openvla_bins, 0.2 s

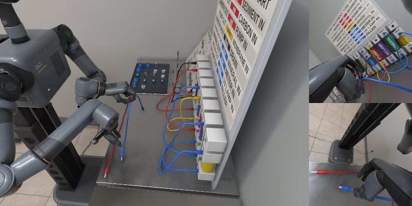R -172 179 863, 40 72 56, -65 -21 73, 30, tips 17 24 124, 26 70 125, 6 70 124, -15 70 121. L -103 -12 893, 59 53 61, -79 53 31, 0, tips 17 -37 107, 24 -51 109, 6 -45 64, -14 -43 56. Base. Camera 791, -3 -74 -67

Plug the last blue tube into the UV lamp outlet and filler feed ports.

135 148 135 122 126 136 77 128 128 128 128 128 128 128 128 128 128 128 128 128 128 128 128 128 128 0 128 128 128 128 128 128 128 128 128 128 128 128 128 128 128
